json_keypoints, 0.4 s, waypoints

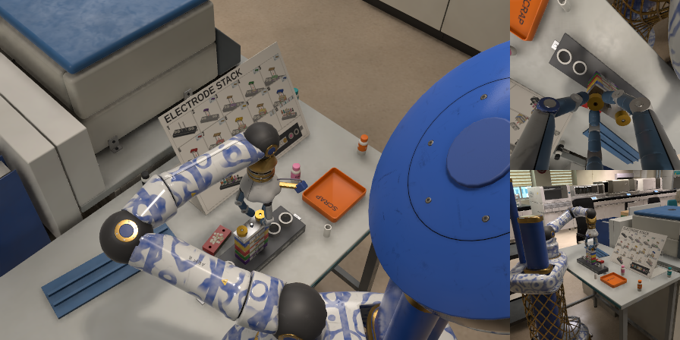R 98 -320 1010, 0 0 -100, 67 74 0, 24, tips 0 -19 146, 18 10 146, -18 9 146. Base. Camera 173 466 2111, -5 -64 -77, -100 8 0
{"arm": {"points": [98.4, -319.9, 1129.8, 83.6, -336.3, 1009.9, 112.9, -303.7, 1009.8], "thumb": [0.0, -19.2, 146.4], "index": [17.8, 10.4, 146.5], "middle": [-17.7, 9.1, 146.2]}, "base": [0.0, 0.0, 0.000]}

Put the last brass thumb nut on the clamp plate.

{"arm": {"points": [97.6, -319.5, 1131.9, 100.8, -343.1, 1011.9, 94.8, -295.9, 1011.9], "thumb": [0.0, -20.7, 146.3], "index": [18.8, 11.0, 146.4], "middle": [-18.7, 10.1, 146.1]}, "base": [0.0, -0.1, 0.000]}
